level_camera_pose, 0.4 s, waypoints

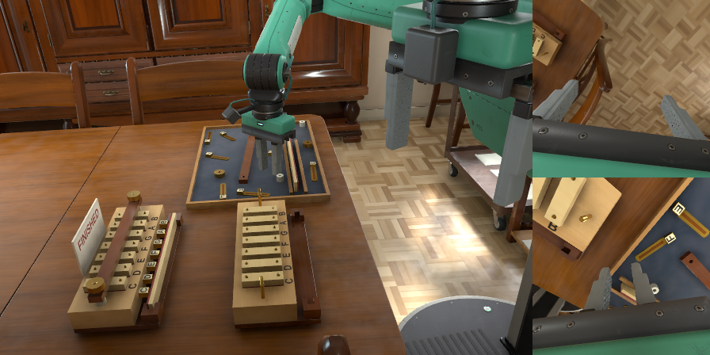R -19 472 915, -1 100 -1, -76 0 65, 28. L 144 188 362, 0 100 1, 48 0 -87, 110. Base. Camera 576, -3 48 88, 100 6 0
R495618479499600499424500565028 L536547341500600501548500413110 B500500500

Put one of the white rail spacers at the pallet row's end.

R499622495499600500460500592028
